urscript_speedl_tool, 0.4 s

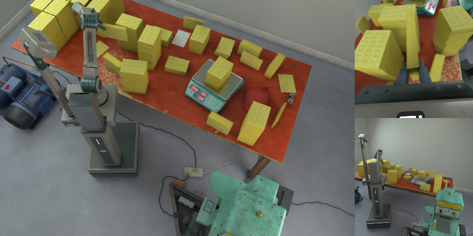R -495 1590 1584, 74 65 -16, -23 1 -97, 21. Base. Camera 1940, 3 89 46, 100 -3 0

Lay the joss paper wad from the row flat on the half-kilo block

speedl(in_tool([0.216, -0.053, -0.041, -0.02, 0.15, -0.28]), a=5)
rq_move(236)
set_base([0.000, 0.000, 0.000])
